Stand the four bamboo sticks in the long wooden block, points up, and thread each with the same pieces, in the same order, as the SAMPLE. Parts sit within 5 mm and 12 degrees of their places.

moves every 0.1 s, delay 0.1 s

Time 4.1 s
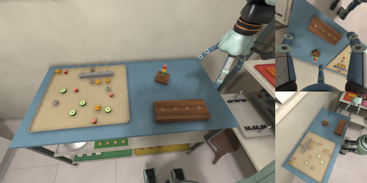C552 R580579339500600500401500489142t500418647i571541647m429541647e555507256

hold
B501501500
B505505500
B509511500
B514516500
B518521500
B522525500
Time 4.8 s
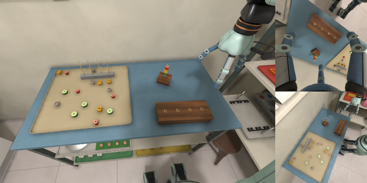C552 R580579339500600500401500489142t500418647i571541647m429541647e555507256

B525528500
B528531500
B530534500
B531536500
B532536500
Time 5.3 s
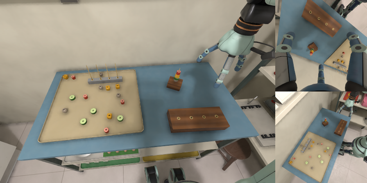C552 R580579339500600500401500489142t500418647i571541647m429541647e553507257

B532536500
B531535500
B530534500
B529532500
B526530500
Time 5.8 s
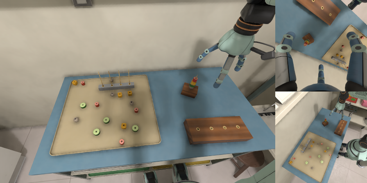C552 R580579339500600500401500489142t500418647i571541647m429541647e553507257

B523526500
B519522500
B515517500
B511513500
B507507500
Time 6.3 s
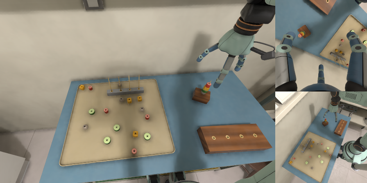C552 R580579339500600500401500489142t500418647i571541647m429541647e555507256

hold
hold
hold
hold
hold
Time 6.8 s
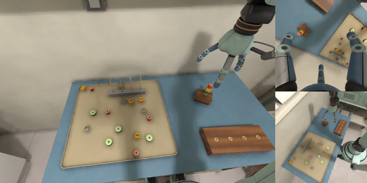C552 R580579339500600500401500489142t500418647i571541647m429541647e555507256

hold
hold
R495502502500501500500t500508500i493496500m507496500
R489505506500502500500t500512500i490494500m510494500
R480510512500504500500t500511500i490494500m510494500
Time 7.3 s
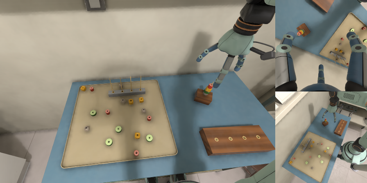C552 R579579339500600500401500490142t500420647i570540647m430540647e555507256

R472514517500506500500t500509499i491495499m509495499
R464518521500508500500t500506500i491495500m509495500
R461519523500509500500t500505500i490495500m510495500
R460520523500509501500t500505500i490494500m510494500
R459521523501509501500t500507500i490494500m510494500
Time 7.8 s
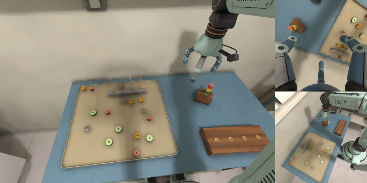C552 R561588350501600500400501504108t500435647i552530647m448530647e554510266

R459520524501509501500t500508500i490494500m510494500
R459520524501509501500t500508500i490494500m510494500
R459521524500509500500t500508500i490494500m510494500
R459520524500509500500t500508500i490494500m510494500
R459520524501509501500t500509500i489494500m511494500
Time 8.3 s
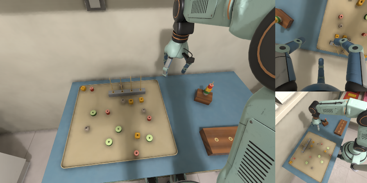C552 R541598362501600499402501519081t500446647i539523647m461523647e550516278

R460520523501508501500t500511500i489494500m511494500
R460520523501508501500t500512500i489494500m511494500
R460520524501509501500t500512500i489494500m511494500
R462519522501508501500t500512500i490494500m510494500
R468516519500507501500t500513500i495497500m505497500
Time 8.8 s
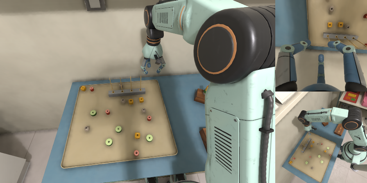C552 R518609375501600500406501535047t500462647i524514647m476514647e541527293

R477511513500505501500t500513500i496498500m504498500
R487507508501503500500t500507500i498499499m502499499
R494503504t500506497i489494495m511494495
Rt500504500i499499500m501499500
Rt500508497i492495496m508495496
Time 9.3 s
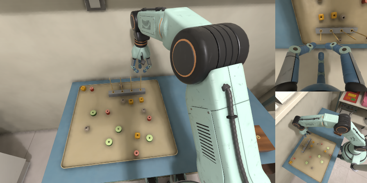C552 R507615381501600500410501543020t500478646i514508645m486508645e535535301

Rt500513495i487492492m513492492
Rt500500501i504502502m496502502
hold
Ri510507505m490507505
Ri505503502
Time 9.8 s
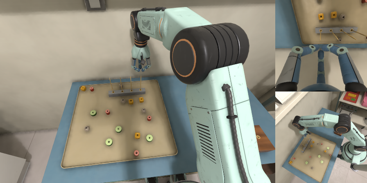C552 R507614381500600500410500543018t500482646i514508646m486508646e535535301

hold
Rm499500500
R500501499
R501504497
R502509495
R503518492
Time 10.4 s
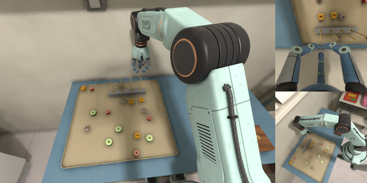C552 R508616380500600500410500543023t500480647i517510647m483510646e535534300

R503526492t500504500i496498500m504498500
R502530495500499500500t500504498i495498498m504498498
R501532498t500504500i497498500m504498500
R500532499500499500500t500503499i496498498m503498499
R500529500t500503501i497498501m502499501
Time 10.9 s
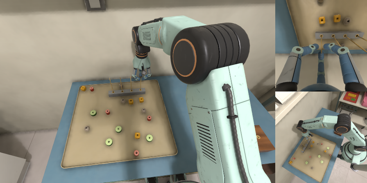C552 R509631378500600500409500542015t500484646i513508646m486508646e535537302

R500523499t500504501m503498501
R500515500i497498501
R500507500t500505500i496498500m504498500
Rt500506500i495497500m505497500
Rt500506500i495497500m505497500
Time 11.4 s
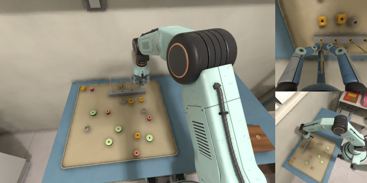C552 R509640378500600500409500541007t500489647i510506647m489506647e534539304

Rt500505500i495497500m505497500
R500499500t500503498i496498497m504498497
R500494500t500506496i492496494m508496494
R500486500t500508494i490494492m511494492
R500473500m510494494
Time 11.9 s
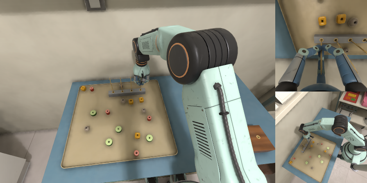C552 R509638378500600500409500541000t500493647i507504647m492504647e534538303

R501463500t500507496i491495494
R506461497t500506497
R514466493i491496495m510495494
R526478487
R538490480
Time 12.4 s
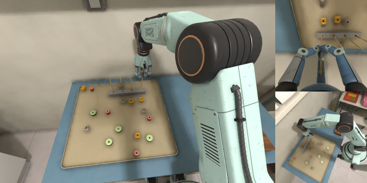C552 R512621376500600501409500541000t500494646i506503646m492504646e537531297

R545498476499501500500
R548501475
R549503475
R549503474
R549503474
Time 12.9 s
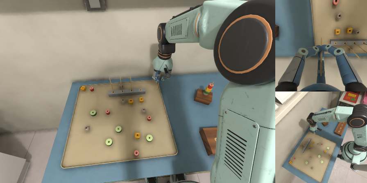C552 R535619364500600500409500542000t500493646i507504646m492504646e548520286

R549503474
R549503474500501499500
R549503474
R549503474
R549503475
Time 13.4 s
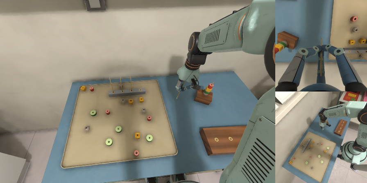C552 R565621348500600501410499543000t500493646i507504646m492504646e556513273

R549503475
R549502474499501500500
R549502475
R550503475
R549503475
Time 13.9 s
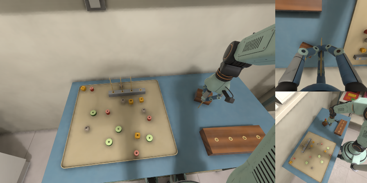C552 R589622335499600500410499544000t500493646i507504646m492504646e561511269

R550504474
R549503475
R549503475500501499500
R550503475
R551503474
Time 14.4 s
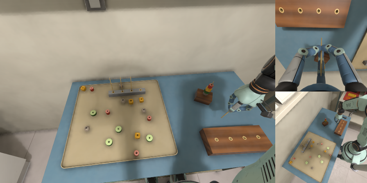C552 R616624321499600501410499544000t500493646i507504646m492504646e568512268

R550504475
R549504476
R546503477499501499500
R541503479
R531502484
